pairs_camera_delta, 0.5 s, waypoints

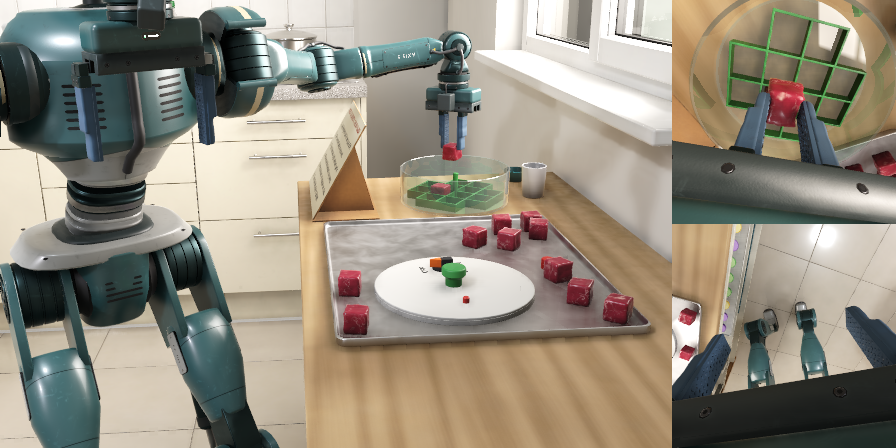R -190 -87 803, 2 95 31, -83 19 -52, 110. L 255 -176 1698, 3 95 30, 82 15 -55, 28. Base. Camera 492, -2 -95 -31

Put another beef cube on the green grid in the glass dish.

R: position x=+0 y=+0 z=+0 | L: position x=-2 y=+4 z=+9 rotation rx=+0.2 ry=-0.1 rz=+0.1 grip=-1 | base forward=+0 left=+0 turn_left=+0.0
